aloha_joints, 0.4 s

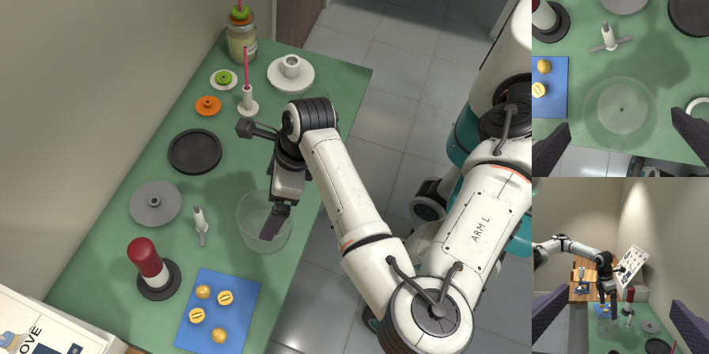R joints 49 35 1 114 -59 84 -20, 373 -110 473, 0 99 -12, 100 0 -1, 128. L joints 55 94 -54 131 -99 85 68, 348 412 141, 17 11 -98, 49 -87 -1, 128. Torso joints 383. Base. Camera 125 742 897, 30 -42 -86, -82 -58 0
[0.958, 1.638, -0.949, 2.281, -1.725, 1.480, 1.182, 1.00, 0.851, 0.615, 0.021, 1.988, -1.033, 1.469, -0.348, 1.00, 0.383, 0.000, 0.000, 0.000]

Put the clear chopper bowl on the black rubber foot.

[0.841, 1.598, -1.053, 2.218, -1.879, 1.308, 1.196, 1.00, 0.851, 0.615, 0.021, 1.989, -1.033, 1.469, -0.348, 1.00, 0.383, 0.000, 0.000, 0.000]
